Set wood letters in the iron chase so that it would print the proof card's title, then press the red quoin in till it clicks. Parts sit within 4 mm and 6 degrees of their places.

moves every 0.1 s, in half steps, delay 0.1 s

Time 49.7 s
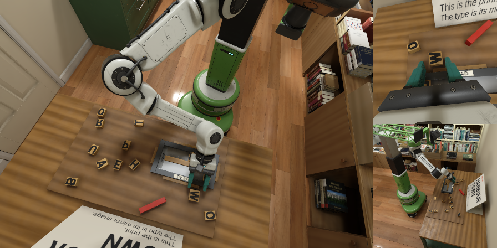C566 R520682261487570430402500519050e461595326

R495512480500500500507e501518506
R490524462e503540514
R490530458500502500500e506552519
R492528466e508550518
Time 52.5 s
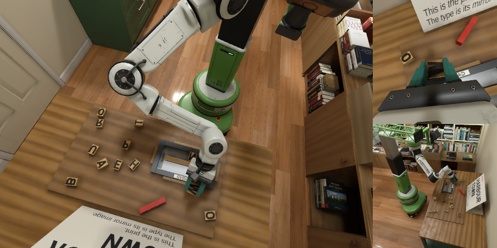C566 R514679259473578443412503547041e461610334

R487494537507540492500
R487496537503540494500
R487496537501540495500
R488496539501540495500e509522508
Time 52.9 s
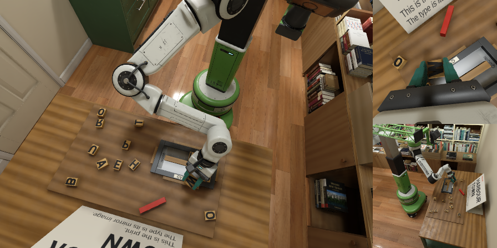C566 R511678266463582455428506570041e463616338

R488498539501540497500e509518504
R488498539499540498500e511524507
R489500541497540499500
R489500541497540502500
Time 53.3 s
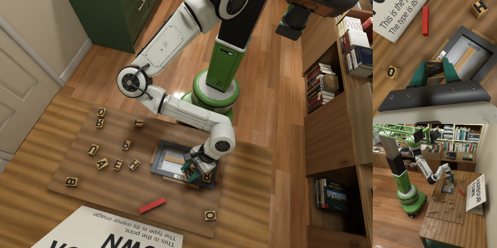C566 R509677275454583467451508587041e465621340

R490502538495540503500
R490502538496540505500e517524506
R491502540497538506500e501474469
R492502539496538509500e490428434
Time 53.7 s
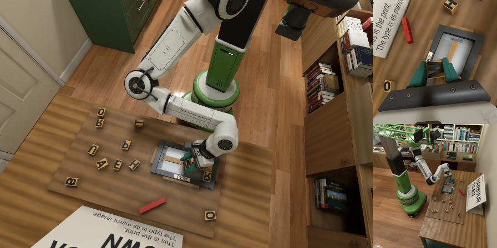C566 R507678283445581479478510597041e467624339

R491502537496538509500e495416422
R491504537497538511500e508428429
R491506537498538513500e517442437
R493510536499538514500e525458447
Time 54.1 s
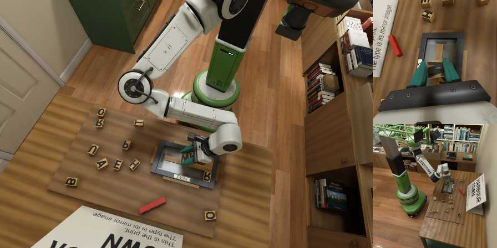C566 R505679290436576491501512599041e467612328

R496516533501536513500e529476458
R496516525501528511500e522490474
R498508513500514504500e511496487
hold
